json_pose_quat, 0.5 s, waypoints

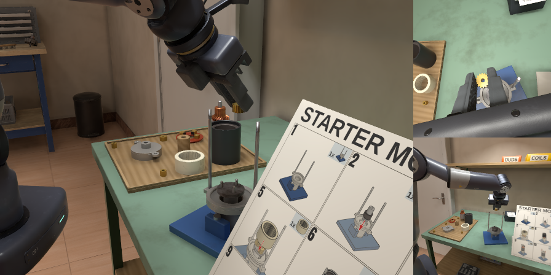R 573 -66 235, 46 46 -76, 70 -71 -1, 18. Camera 577 -656 394, -9 93 -35, 100 9 -1
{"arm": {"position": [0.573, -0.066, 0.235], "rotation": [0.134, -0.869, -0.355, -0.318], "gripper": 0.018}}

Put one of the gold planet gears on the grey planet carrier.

{"arm": {"position": [0.573, -0.067, 0.162], "rotation": [0.131, -0.870, -0.354, -0.316], "gripper": 0.000}}
